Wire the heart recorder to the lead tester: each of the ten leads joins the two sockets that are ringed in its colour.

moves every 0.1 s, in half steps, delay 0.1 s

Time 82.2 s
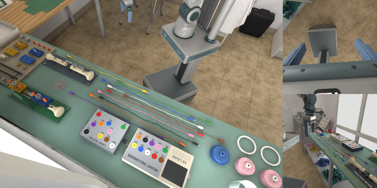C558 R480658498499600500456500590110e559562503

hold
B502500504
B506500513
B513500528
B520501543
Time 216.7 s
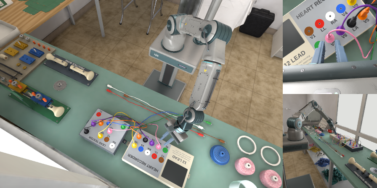C558 R539706310456586472446500584022e581605396

R565458553520532461500
R565476553521534456500
R567486555519532455500
R565494553514534454500
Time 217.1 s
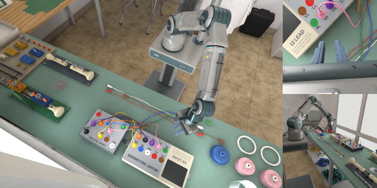C558 R553695321476596490464501593022e575595402

R565502553512534452500
R565510553510534451500
R567516553508534451500
R567520553504534452500
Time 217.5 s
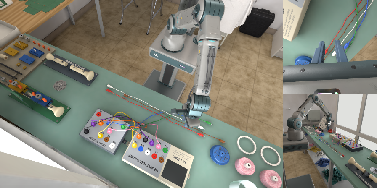C558 R568696333512599500490501600022e564588406

R566524549499534451500
R564528547497534449500
R561532546495534450500
R561536544491534451500
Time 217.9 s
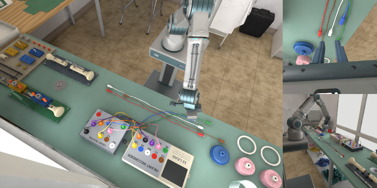C558 R581700343541591495511501599022e556586409

R558538538488532456500
R546538531487528462500
R538538522488524466500
R535538519489522470500e362604488
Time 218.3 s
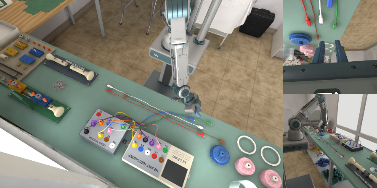C558 R593709351566571475535501594022e527597408

R534544515490518475500e415598478
R534554513491514479500e478576464
R533560509493512485500e515562456
R525560501494510491500e521558458
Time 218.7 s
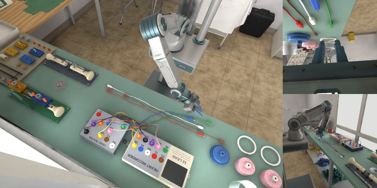C558 R600718354573558464545500589022e517611404

R516554497
R509534496
hold
hold
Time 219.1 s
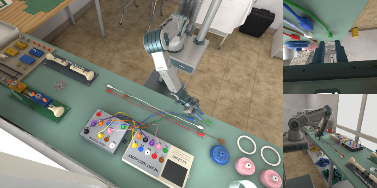C558 R604728354573554459549500587022e521621397

hold
R514504491500496500503
R531506483500492500500
R538508477500490500500
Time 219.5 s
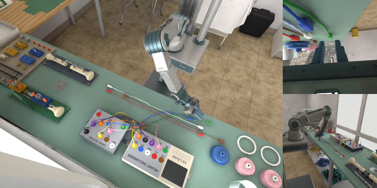C558 R605729353574554460548500588025e521621396

R536510478500490500500
R531518483
R526526488
R519524492
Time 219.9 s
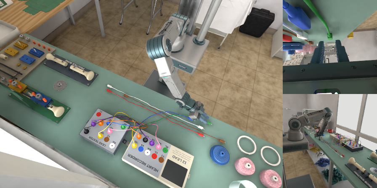C558 R613732349576555465542500591025e526628392

R513520493
hold
hold
R502502500
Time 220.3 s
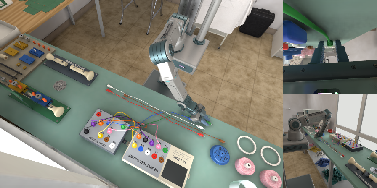C558 R615735347576554464542500591025e527630390

R502502500500500500475
hold
hold
hold
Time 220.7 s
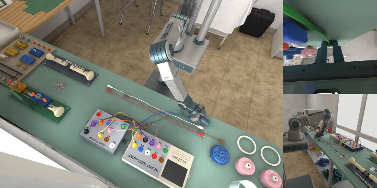C558 R615735347576554464543500590012e527630390

hold
hold
R500472500e488478511
R498442498502498502500
R489426494504494507500
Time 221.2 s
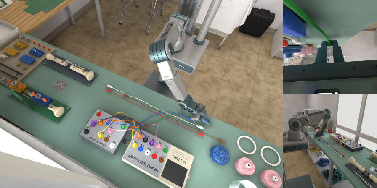C558 R615730347576555465542500591012e526626392

R479430488507490515500e488432531
R472434484508490519500e535404529
R467442479510486525500e604376526
R464448477511482530500e645380527
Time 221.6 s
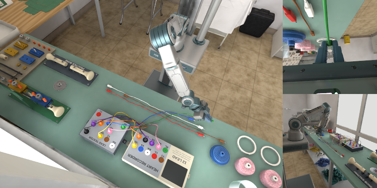C558 R611717344572564472537500593012e527613397

R455452473513480538500e646406529
R442452468514478544500
R432454462513476548500
R429458456511474551500
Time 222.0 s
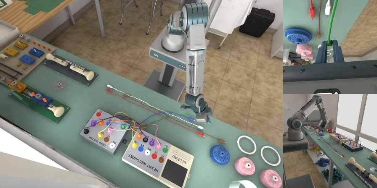C558 R600706338554583488522500598012e555593403

R426464455507474552500
R425470455505474552500
R423474456503474551500
R422480452501474551500
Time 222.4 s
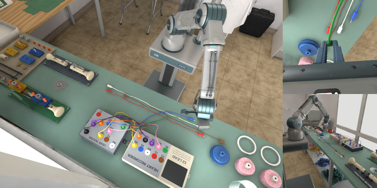C558 R583698327517598499501500600012e573594403

R422482452499474551500
R422486452495474550500
R422490452493472551500
R419498450490472549500
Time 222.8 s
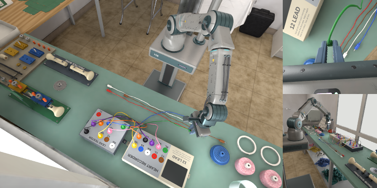C558 R566694317482598496482501598012e581600399

R419506448490474547500
R413516448488476546500
R415532447488478539500
R428560454493486524500
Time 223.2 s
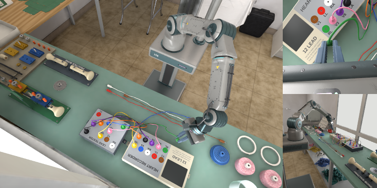C558 R549696306453587483466500594012e586609395

R446578467496492511500
R468574485
R489554498
R500528502500500500500
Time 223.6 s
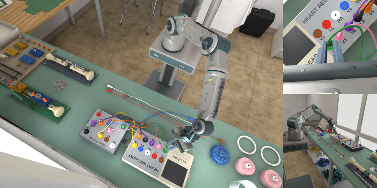C558 R542709301450584480463500593012e584618390

hold
hold
hold
hold
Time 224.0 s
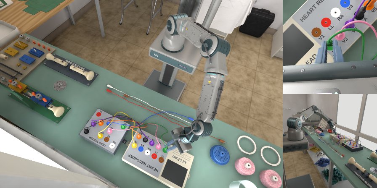C558 R542711301450584480463500593012e584621390

hold
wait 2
R502506500
R502512500
R500516500
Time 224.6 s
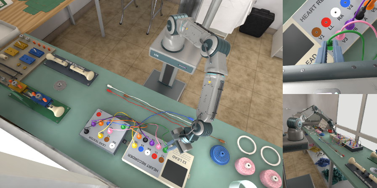C558 R542712301450584480463500593012e585621389

R500516500
R500516500
R500516500
hold
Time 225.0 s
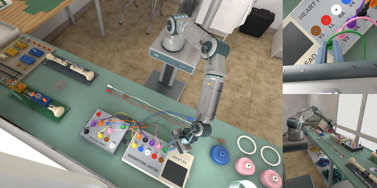C558 R542715301450584480463500593012e585623389

hold
hold
R498514500
R498524500
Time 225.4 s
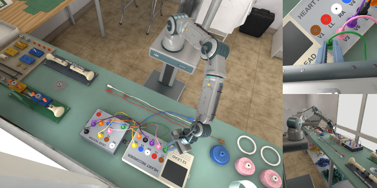C558 R542715301450584480463500593012e585624389

R498528500
R498534500
hold
hold
